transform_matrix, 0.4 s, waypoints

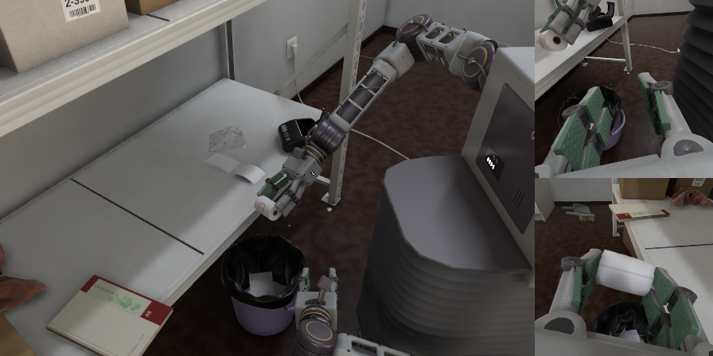R 525 -240 544, 67 60 -44, 57 -79 -21, 64. L 436 -3 513, -20 -90 -38, -98 16 13, 47. Camera 580 620 1357, -3 -76 -65, -100 5 0
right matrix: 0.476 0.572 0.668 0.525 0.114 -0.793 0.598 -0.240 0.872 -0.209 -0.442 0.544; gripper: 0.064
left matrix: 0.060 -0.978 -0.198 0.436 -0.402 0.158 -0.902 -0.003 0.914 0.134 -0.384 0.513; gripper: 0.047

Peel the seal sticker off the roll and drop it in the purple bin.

right matrix: 0.295 0.774 0.559 0.457 0.142 -0.615 0.776 -0.207 0.945 -0.150 -0.292 0.544; gripper: 0.053
left matrix: -0.039 -0.945 -0.325 0.455 -0.395 0.313 -0.864 -0.034 0.918 0.095 -0.385 0.543
